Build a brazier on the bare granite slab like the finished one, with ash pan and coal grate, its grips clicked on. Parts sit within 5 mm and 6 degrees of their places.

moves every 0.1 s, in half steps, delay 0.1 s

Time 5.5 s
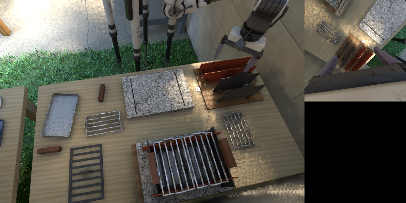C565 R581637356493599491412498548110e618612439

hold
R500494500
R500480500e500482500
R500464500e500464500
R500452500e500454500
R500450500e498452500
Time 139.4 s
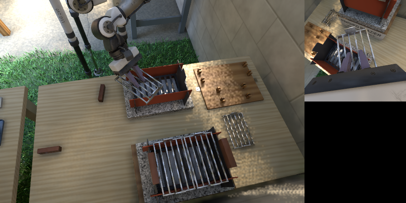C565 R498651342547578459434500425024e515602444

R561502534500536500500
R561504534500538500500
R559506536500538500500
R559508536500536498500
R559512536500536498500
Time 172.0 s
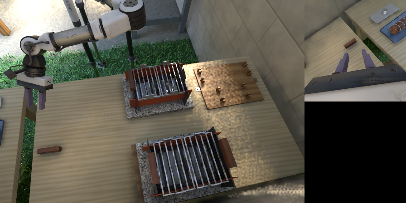C565 R395664320480571433404500528040e489614392

R507526468500536500500
R507528466500536500500
R509528466500536500500
R509526468500536500500
R509526468500536500500
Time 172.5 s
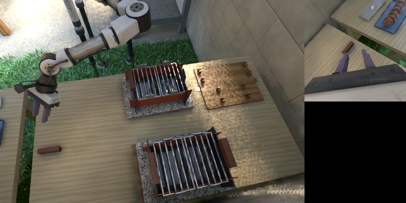C565 R397671311460572443418500558040e494620395

R509526468498538500500
R509526468498538500500
R511528468500536500500
R511528470500536500500
R511530470500536500500
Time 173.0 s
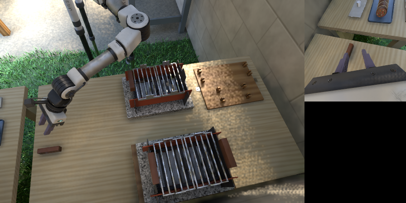C565 R399678303442571460443500582040e493630393

R509528470500538500500
R511528470500538500500
R511526474498534500500
R509524476498530500500
R507520480500524498500
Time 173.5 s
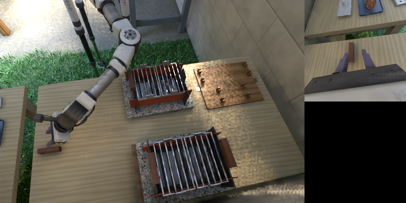C565 R402685295432571481473500596040e484643387

R504514486500516498500
R504506494500508500500
hold
R500500500
hold
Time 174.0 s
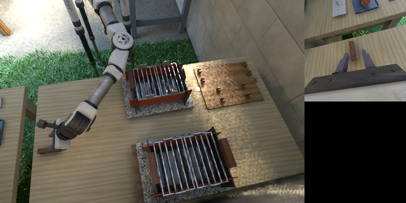C565 R403687292430571488483499599040e476645383

hold
hold
R486516492498502500500
R471530481
R461542477500502500500
R463544479500502498500
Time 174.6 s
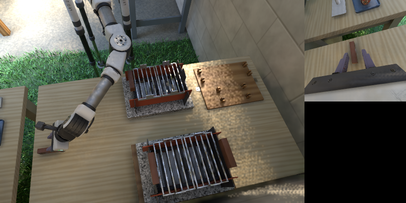C565 R400691290430570488484500599040e472647382

R473542485
R484538491
R492536498
R496532500
R498520500
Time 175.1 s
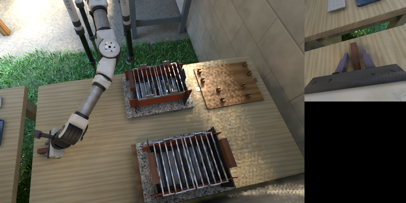C565 R394701287430571489485500599040e462651379

hold
hold
hold
R500500500500500500460
R500500500
hold
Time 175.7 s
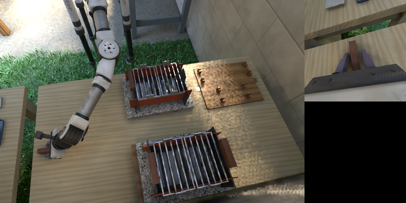C565 R393704287430571489485500599040e461652379

hold
hold
hold
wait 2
R502476500
R506450500
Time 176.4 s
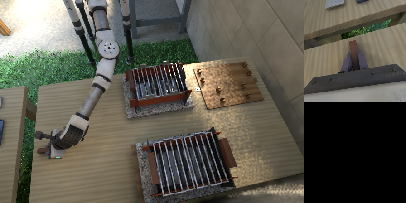C565 R393704287430571489485500599019e461652379

R526430507500494500500
R548426514500486502500
R571436521500480502500
R587450525500476500500
R595458527500474500500
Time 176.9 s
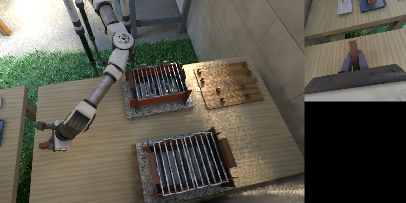C565 R405687290432571481473501596019e477645384

R597458527500474502500
R595460527502474502500
R597460527500474500500
R597460527500474500500
R597460529500474500500
